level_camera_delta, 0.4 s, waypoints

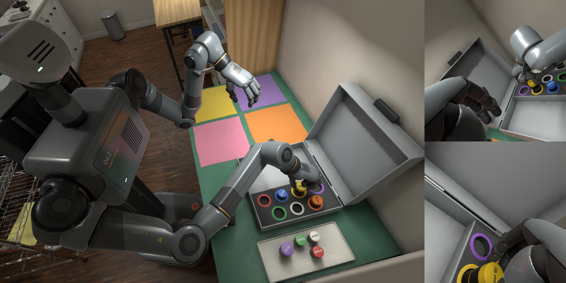R 225 742 321, 0 98 -17, 100 0 0, 30, tips 16 22 124, 25 68 125, 6 69 125, -13 42 56. L 40 541 565, 15 98 -9, -83 17 53, 48, tips 16 -15 123, 26 -79 125, 6 -80 125, -15 -79 121. Base. Camera 1599, -11 80 59, 99 13 0

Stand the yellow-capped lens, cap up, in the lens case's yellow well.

R500513501500500500485t501511497i500494499m500494498r500500500 L500500500500500500501t500500500i500501500m500501500r500501500
